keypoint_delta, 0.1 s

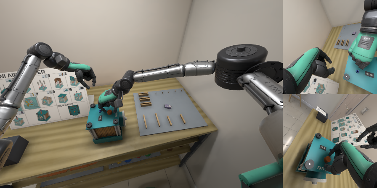R -157 442 354, -2 100 5, -100 -3 8, 21, tips 15 23 124, 15 72 126, 6 45 70, -10 40 62, -21 39 56. L -253 348 442, 14 98 -10, -59 0 -81, 6, tips 15 -32 125, 16 -63 125, 7 -43 74, -9 -40 66, -22 -39 59. Base. Head -14 41. Camera 609, 0 68 74, 100 -1 0

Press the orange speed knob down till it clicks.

R500497499495500501504500500t500500500i500499500m500499503r500500502l500500502 L500500500497500496503500504t500500500i500500500m499500500r500500500l501500499 B500500500 E500500
